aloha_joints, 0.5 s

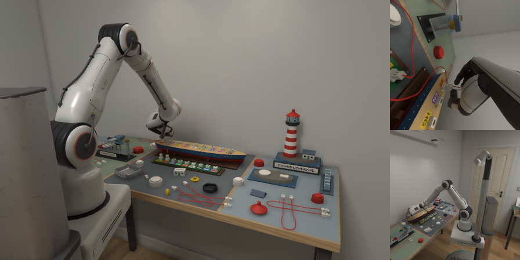R joints 18 37 102 89 46 160, 786 -87 95, 69 -19 -69, 35 93 9, 7, tips 24 46 155, 25 87 157, 9 62 105, -14 58 90, -30 55 84. Torso joints 554. Base. Camera -575 -410 534, 95 11 -29, 11 -99 -2
[0.318, 0.639, 1.786, 1.551, 0.808, 2.801, 0.05, 0.024, 0.046, 0.155, 0.025, 0.087, 0.157, 0.009, 0.062, 0.105, -0.014, 0.058, 0.090, -0.030, 0.055, 0.084, 0.554, 0.000, 0.000, 0.000]

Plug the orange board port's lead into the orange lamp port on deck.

[0.320, 0.633, 1.800, 1.564, 0.815, 2.779, 0.03, 0.024, 0.050, 0.155, 0.025, 0.083, 0.157, 0.009, 0.062, 0.105, -0.014, 0.057, 0.093, -0.030, 0.055, 0.085, 0.554, 0.000, 0.000, 0.000]
